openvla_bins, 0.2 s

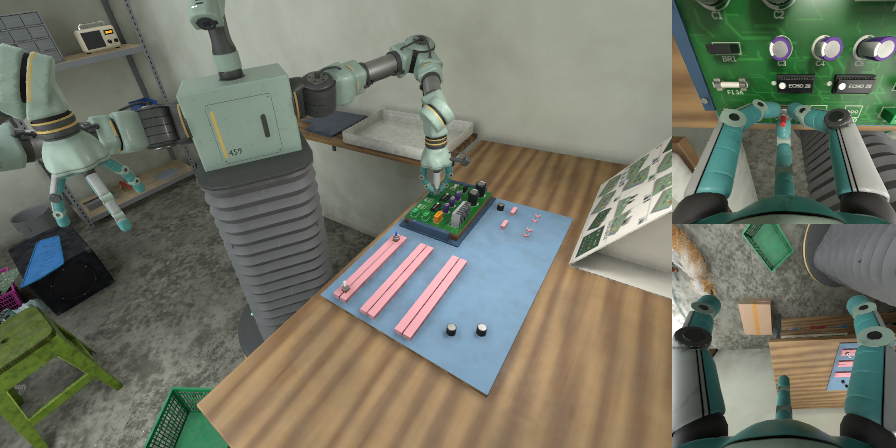R -431 -28 641, 12 80 59, 95 -26 16, 142, tips 0 -82 147, 71 41 147, -71 41 147. L 311 -106 1045, 18 80 58, -18 60 -78, 9, tips 0 13 145, 12 -6 146, -10 -6 145. Base. Camera 624, -12 -80 -59

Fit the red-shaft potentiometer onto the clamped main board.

128 128 128 128 128 128 255 128 128 128 128 128 128 128 128 128 128 127 127 128 128 128 0 128 133 132 136 124 134 121 123 134 128 128 128
